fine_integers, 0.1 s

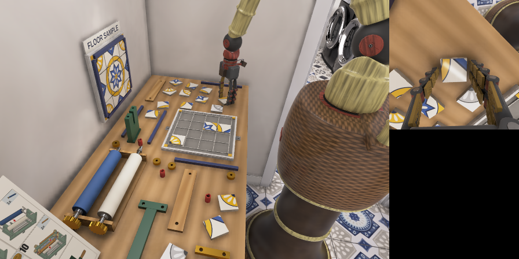R 483 -262 26, 0 0 -100, -78 62 1, 66. Base. Camera 283 793 646, 25 -75 -62, -94 -34 3
48254,-26215,2604,13637,-28275,-77,6608,0,0,0

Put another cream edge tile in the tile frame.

48264,-26223,2622,13638,-28277,-81,4507,1,3,1
